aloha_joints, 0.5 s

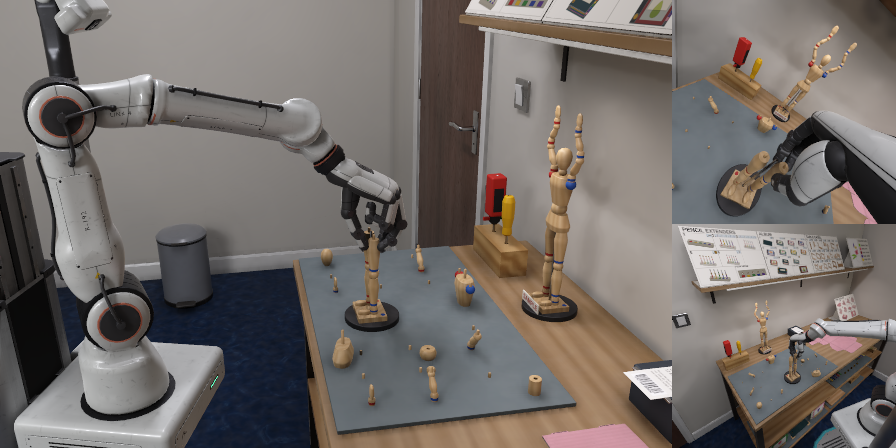R joints -36 -11 117 -32 46 22, 493 281 201, 3 2 -100, 97 25 4, 13, tips 21 47 176, 34 82 178, 8 82 178, -15 61 79, -31 59 73. Torso joints 383. Camera 626 -925 697, -16 92 -35, 99 16 -3
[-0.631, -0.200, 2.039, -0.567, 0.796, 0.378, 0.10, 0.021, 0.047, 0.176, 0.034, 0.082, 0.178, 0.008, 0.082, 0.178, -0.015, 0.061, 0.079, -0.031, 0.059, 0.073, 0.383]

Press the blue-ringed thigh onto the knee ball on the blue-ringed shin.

[-0.633, -0.199, 2.041, -0.567, 0.801, 0.376, 0.00, 0.024, 0.077, 0.165, 0.031, 0.066, 0.172, 0.008, 0.067, 0.171, -0.015, 0.061, 0.079, -0.030, 0.059, 0.073, 0.382]
